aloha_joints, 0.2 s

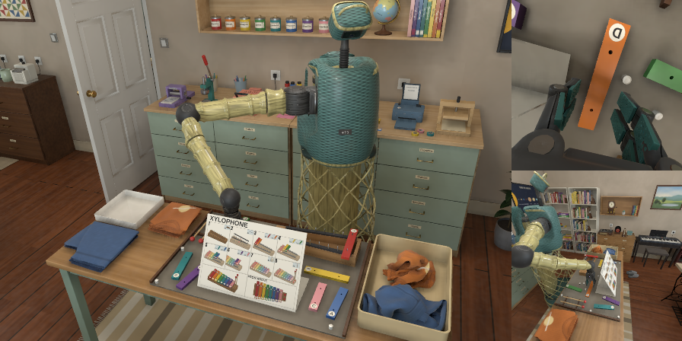R joints 91 81 56 114 75 61 -33, 513 -515 64, 0 -1 -100, -94 34 0, 59. Torso joints 783. Base. Camera 2045 -274 1266, -87 -7 -48, -6 100 -5
[1.589, 1.419, 0.976, 1.994, 1.315, 1.065, -0.577, 0.53, 0.783, 0.000, 0.000, 0.000]

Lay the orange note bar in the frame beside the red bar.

[1.569, 1.400, 0.958, 1.973, 1.305, 1.028, -0.570, 0.46, 0.783, 0.000, 0.000, 0.000]
